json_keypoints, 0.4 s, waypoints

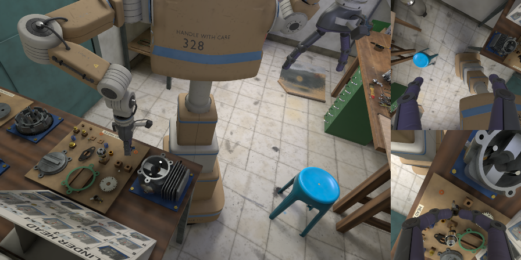R 307 -286 86, 0 0 -100, 100 4 0, 11, tips 0 -15 131, 0 12 131. L 345 220 485, 0 0 -100, 0 -100 0, 126, tips 0 75 146, 0 -74 147. Base. Camera 841 -165 790, -66 14 -74, 9 99 10
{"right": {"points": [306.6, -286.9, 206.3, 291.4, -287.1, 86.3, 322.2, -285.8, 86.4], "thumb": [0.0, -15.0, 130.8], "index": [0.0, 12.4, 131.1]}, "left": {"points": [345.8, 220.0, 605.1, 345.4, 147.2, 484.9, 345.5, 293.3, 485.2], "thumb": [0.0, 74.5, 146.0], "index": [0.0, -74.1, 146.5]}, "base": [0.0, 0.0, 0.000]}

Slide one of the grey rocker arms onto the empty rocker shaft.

{"right": {"points": [398.4, -217.1, 251.6, 388.5, -216.8, 131.6, 408.5, -216.1, 131.6], "thumb": [0.0, -6.5, 125.9], "index": [0.0, -0.7, 123.7]}, "left": {"points": [345.8, 220.7, 605.0, 345.3, 147.8, 484.9, 345.4, 293.9, 485.2]}}
